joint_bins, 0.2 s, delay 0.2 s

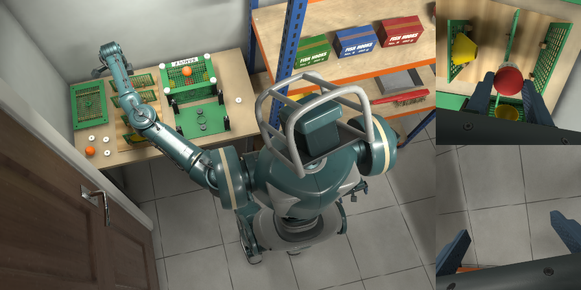R joints 22 34 -124 57 -131 32 -110, 56 -375 435, -29 -25 -92, -7 97 -24, 110. L joints 89 42 -88 31 89 -89 -103, 587 494 954, 0 0 -100, 100 -5 0, 39. Torso joints 396. Base. Camera -281 261 2205, 39 -4 -92, -22 -97 -5

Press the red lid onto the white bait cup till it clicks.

128 127 128 126 129 128 127 255 134 145 126 171 130 122 154 55 129 128 128 128
